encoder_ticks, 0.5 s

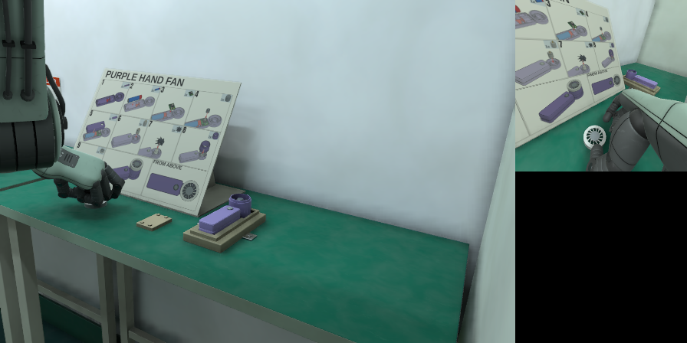R joints -69 16 71 -46 -90 135, 427 427 21, 39 27 -88, 57 -82 0, 31, tips 21 21 131, 21 91 132, 8 53 90, -13 48 79. Torso joints 751. Camera -90 -336 368, 80 51 -30, 55 -83 5
1260,2230,2861,1530,1027,3586,31,21,21,131,21,91,132,8,53,90,-13,48,79,751

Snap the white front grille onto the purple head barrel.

1268,2252,2795,1529,1064,3612,31,21,21,131,22,92,133,8,53,89,-13,48,79,751
